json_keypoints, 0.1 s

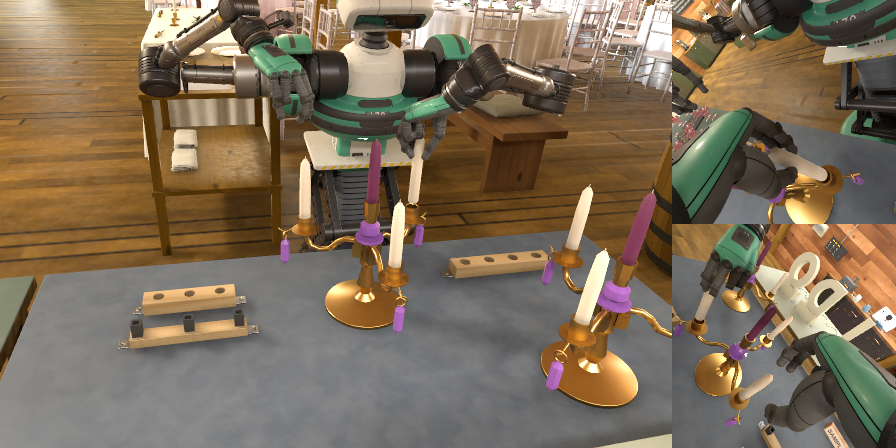R 377 -253 389, 14 9 -99, 83 53 17, 50, tips 15 14 125, 24 79 126, 6 79 125, -10 40 66, -21 39 59. L 423 -1 316, -4 -4 -100, 68 73 -6, 11, tips 15 -31 124, 26 -57 125, 6 -57 125, -10 -43 56, -22 -42 51. Base. Camera 1386 -409 716, -85 21 -49, 22 97 4
{"right": {"points": [360.4, -263.4, 506.9, 348.1, -270.9, 382.8, 406.3, -234.1, 394.4], "thumb": [14.6, 14.3, 124.5], "index": [24.3, 79.0, 125.9], "middle": [6.3, 79.3, 125.4], "ring": [-9.7, 40.2, 65.5], "little": [-21.4, 39.1, 59.5]}, "left": {"points": [427.7, 3.7, 435.7, 433.5, 10.0, 315.0, 412.6, -12.6, 316.8], "thumb": [14.6, -31.5, 123.9], "index": [26.3, -57.4, 125.3], "middle": [6.5, -57.3, 125.1], "ring": [-9.8, -42.8, 55.6], "little": [-22.0, -42.2, 50.7]}, "base": [0.0, 0.0, 0.000]}

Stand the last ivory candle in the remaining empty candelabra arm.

{"right": {"points": [360.5, -263.4, 506.8, 348.0, -271.2, 382.7, 406.5, -234.1, 394.3], "thumb": [14.7, 13.9, 124.5], "index": [24.4, 78.4, 125.9], "middle": [6.3, 78.6, 125.3], "little": [-21.0, 39.2, 58.9]}, "left": {"points": [427.2, 4.4, 433.3, 430.3, 5.9, 313.0, 416.5, -8.9, 314.1], "thumb": [18.2, -60.0, 112.1], "index": [20.8, -40.5, 117.7], "middle": [5.4, -44.1, 118.0], "ring": [-9.9, -43.0, 55.3], "little": [-21.4, -41.3, 51.3]}, "base": [0.0, -0.1, 0.000]}
